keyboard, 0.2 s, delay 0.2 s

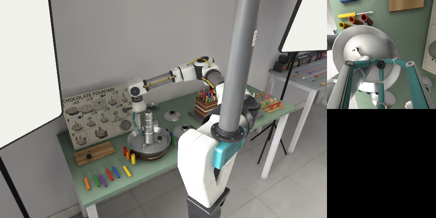R -111 817 1067, 12 99 -12, 3 12 99, 22, tips 0 -18 199, 14 7 199, -17 9 199. Base. Camera 907, 0 52 85, 100 -1 0

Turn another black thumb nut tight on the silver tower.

> e8 x16
